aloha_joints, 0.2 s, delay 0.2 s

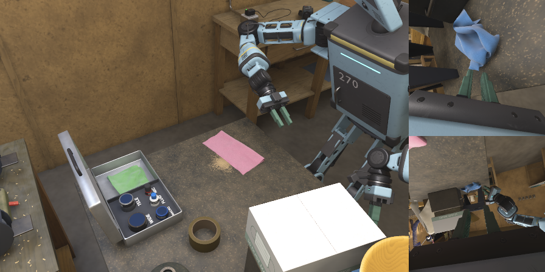R joints 97 56 -95 123 122 -19 126, 412 -52 171, 9 92 -38, -99 10 0, 28. L joints 113 61 -130 135 -158 93 43, 407 377 55, 53 50 -69, -51 -46 -73, 18. Torso joints 438. Base. Camera 1155 638 930, -38 -66 -65, -87 50 0
[1.966, 1.073, -2.274, 2.361, -2.763, 1.630, 0.742, 0.16, 1.700, 0.982, -1.657, 2.142, 2.134, -0.338, 2.202, 0.25, 0.438, 0.000, 0.000, 0.000]

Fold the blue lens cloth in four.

[1.983, 1.253, -2.195, 2.380, -2.688, 1.404, 0.463, 0.16, 1.704, 0.982, -1.659, 2.143, 2.132, -0.338, 2.205, 0.25, 0.437, 0.000, 0.000, 0.000]
